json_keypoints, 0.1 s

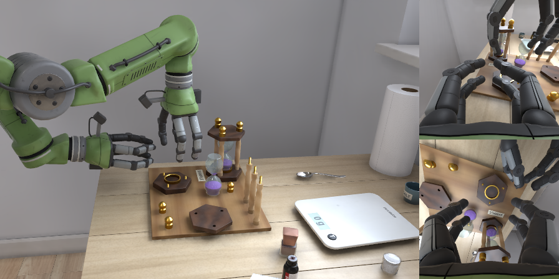R 490 91 116, 1 0 -100, -32 95 0, 76, tips 18 -44 147, 18 47 147, -18 47 147, -18 -47 147. L 416 137 85, 96 21 -18, 22 -98 1, 13, tips 18 15 146, 18 -15 146, -18 -15 147, -18 15 147. Base. Camera 414 -733 506, 16 90 -41, 99 -16 4
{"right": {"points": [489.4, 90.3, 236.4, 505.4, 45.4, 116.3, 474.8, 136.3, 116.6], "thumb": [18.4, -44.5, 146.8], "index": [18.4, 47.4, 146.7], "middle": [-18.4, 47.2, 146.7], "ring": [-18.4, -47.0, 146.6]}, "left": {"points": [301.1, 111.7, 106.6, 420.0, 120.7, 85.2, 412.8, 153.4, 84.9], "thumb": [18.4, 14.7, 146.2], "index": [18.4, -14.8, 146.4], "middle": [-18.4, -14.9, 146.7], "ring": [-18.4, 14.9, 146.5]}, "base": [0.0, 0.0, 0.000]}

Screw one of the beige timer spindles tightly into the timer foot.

{"right": {"points": [517.6, 82.5, 276.6, 543.8, 50.8, 156.8, 491.9, 113.4, 156.4], "thumb": [18.4, -40.3, 146.8], "index": [18.4, 35.4, 146.7], "middle": [-18.4, 35.2, 146.7], "ring": [-18.4, -35.0, 146.6]}, "left": {"points": [314.5, 83.0, 94.9, 433.5, 81.4, 72.2, 429.1, 115.1, 72.0], "index": [18.4, -15.4, 147.1], "middle": [-18.4, -15.5, 147.1], "ring": [-18.4, 14.5, 147.2]}}
